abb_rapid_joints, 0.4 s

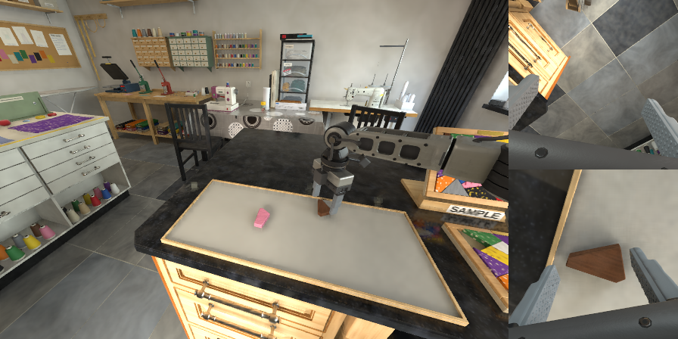R joints 92 69 -96 91 -89 85 116, 450 -406 37, 0 0 -100, -100 8 0, 75. L joints 15 141 33 99 -24 115 -145, 218 263 433, 0 0 -100, 0 100 0, 110. Torso joints 450. Base. Head -23 31. Camera 123 -35 412, 79 -34 -51, -39 -92 0
T_ROB_R: MoveAbsJ [91.6,69.0,-96.5,90.5,-89.5,85.1,116.0], vmax, fine, tool0;
T_ROB_R: g_MoveTo 75.5;
T_ROB_L: MoveAbsJ [14.7,140.7,33.4,99.1,-24.2,115.1,-144.8], vmax, fine, tool0;
T_ROB_L: g_MoveTo 110.0;
Set_torso [450.0];
Set_base [0.0,0.0,0.0];
Set_head [-23.1,30.7];

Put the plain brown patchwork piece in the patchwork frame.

T_ROB_R: MoveAbsJ [90.5,68.9,-96.8,90.4,-89.9,83.7,116.4], vmax, fine, tool0;
